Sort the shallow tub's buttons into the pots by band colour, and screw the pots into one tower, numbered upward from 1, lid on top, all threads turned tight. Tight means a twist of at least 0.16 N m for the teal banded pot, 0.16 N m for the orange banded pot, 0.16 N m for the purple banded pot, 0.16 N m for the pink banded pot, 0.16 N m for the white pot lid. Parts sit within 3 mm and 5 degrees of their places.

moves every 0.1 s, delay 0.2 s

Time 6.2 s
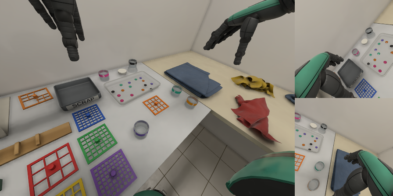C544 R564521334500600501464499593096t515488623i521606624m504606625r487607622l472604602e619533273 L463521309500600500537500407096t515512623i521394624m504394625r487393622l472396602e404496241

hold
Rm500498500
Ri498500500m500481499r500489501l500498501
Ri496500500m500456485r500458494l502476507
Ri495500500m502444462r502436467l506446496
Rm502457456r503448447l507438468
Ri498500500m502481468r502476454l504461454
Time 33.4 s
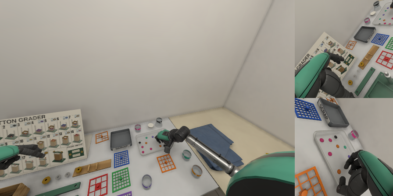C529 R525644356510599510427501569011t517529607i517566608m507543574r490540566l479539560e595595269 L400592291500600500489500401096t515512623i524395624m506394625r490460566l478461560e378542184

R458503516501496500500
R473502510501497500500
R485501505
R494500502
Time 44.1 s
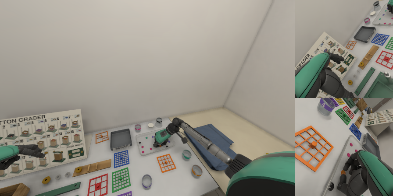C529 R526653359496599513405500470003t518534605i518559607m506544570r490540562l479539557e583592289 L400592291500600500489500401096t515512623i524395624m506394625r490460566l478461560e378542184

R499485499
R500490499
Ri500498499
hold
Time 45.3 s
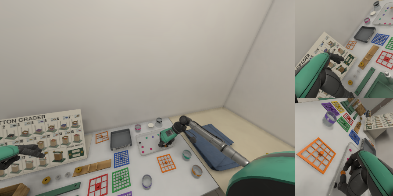C529 R534643351495599513405500470002t518534606i518559607m506544568r491541560l479540554e593589284 L400592291500600500489500401096t515512623i524395624m506394625r490460566l478461560e378542184

R548496455
R547498456t500503499
R545500457
R539502464i500497499
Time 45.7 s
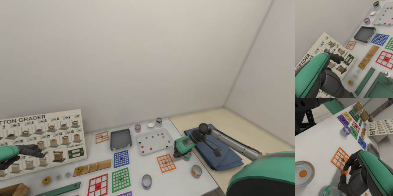C529 R553641333495599514405500469002t518534606i518559607m506544568r491541560l479540554e610578267 L400592291500600500489500401096t515512623i524395624m506394625r490460566l478461560e378542184

R530502473m500500499r499501499
R519502484
R509501492
R503501497t500502499i500498499
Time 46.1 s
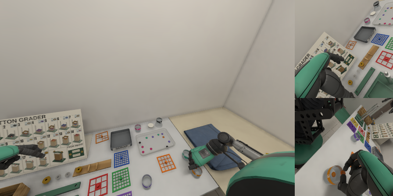C529 R566641320495599514405499469002t517534606i518559608m506544567r490541560l479541554e615575248 L400592291500600500489500401096t515512623i524395624m506394625r490460566l478461560e378542185

hold
R501500500m500500501r500500501
hold
hold
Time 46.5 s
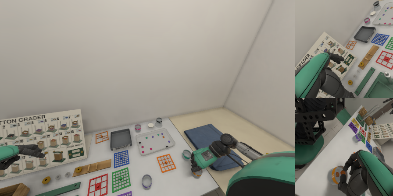C529 R568642318495599513405499469002t517534606i518559608m506544567r490542559l479541554e615575245 L400592291500600500489500401096t515512623i524395624m506394625r490460566l478461560e378542184

hold
Rt500501499i500499499
Rt500501500i500499500
Rt500499500i500501500
Rt500498500i500502500
Rt500497501i500503500
Rt500494501i499506500m500500503r500500502l500500502
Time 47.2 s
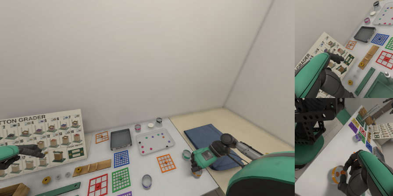C529 R568642318495599513405500469002t517534606i518559608m506544568r490542560l479541554e615575246 L400592291500600500489500401096t515512623i524395624m506394625r490460566l478461560e378542184

Rt500496500m500500504r500498503
Rm500500505r500498503l500500503
Rr500499503
Rm500500502
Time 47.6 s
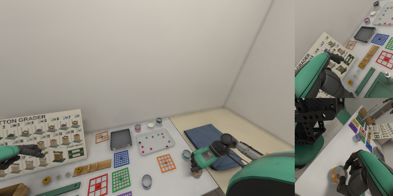C529 R568642318495599513405500469010t517529607i518564608m506543570r490541562l478540556e615575246 L400592291500600500489500401096t515512623i524395624m506394625r490460566l478461560e378542184

R499500502500503500500m500500501r500500502l500500501
R496499505500507500500m500500501l500499501
R493498511500513500500r500500501
R488498519500522500500
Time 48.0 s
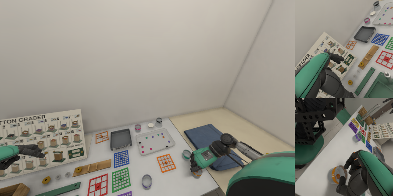C529 R568642319495599513404500470011t517529606i517566608m506543573r490540565l478540558e615575246 L400592291500600500489500401096t515512623i524395624m506394625r490460566l478461560e378542184

R484498527500530500500l501500501
R480498533500537500500
R478499536500541499500l501499501
R477499537501542500500
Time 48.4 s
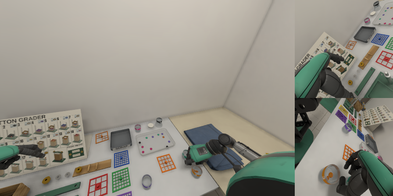C529 R564641326500599514400500499011t518529606i517566608m506543574r490540566l478540559e613578246 L400592291500600500489500401096t515512623i524395624m506394625r490460566l478461560e378542185

R477499537501542500500e485522511
R477500537501542500500e475533513
R476501538501543500500e463541516
R476502539501543500500e452544519
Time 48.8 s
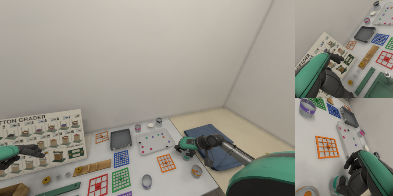C529 R556641341508599511416501554011t517529606i517566608m506543574r490540566l479539560e609583249 L400592291500600500489500401096t515512623i524395624m506394625r490460566l478461560e378542184

R476503539501543499500e443543523
R477505539501542499500
R477505539501542499500
R478505538501542499500
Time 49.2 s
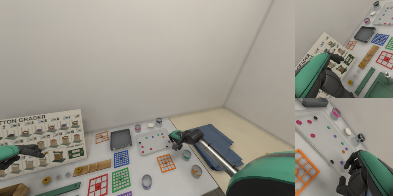C529 R547643356512599505461501592011t517529606i517566608m506543574r490540566l479539560e592600258 L400592291500600500489500401096t515512623i524395624m506394625r490460566l478461560e378542185

R480504534501538499500
R483503528500531499500
R488502520500523499500
R493501512500514499500
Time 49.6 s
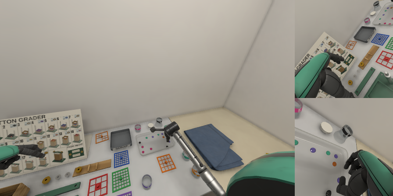C529 R539645371513599498517500598011t517529606i517566608m506543574r490540566l479539560e566609271 L400592291500600500489500401096t515512623i524395624m506394625r490460566l478461560e378542184

R497501505501506499500
hold
R500500500500500500500
hold
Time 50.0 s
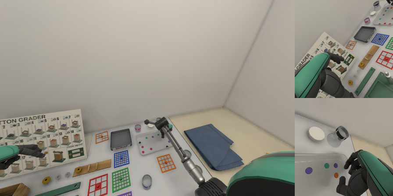C529 R536646376513599495539500592011t517529606i517566608m506543574r490540566l479539560e555608279 L400592291500600500489500401096t515512623i524395624m506394625r490460566l478461560e378542184

hold
R500507498
R501514497
R501518497
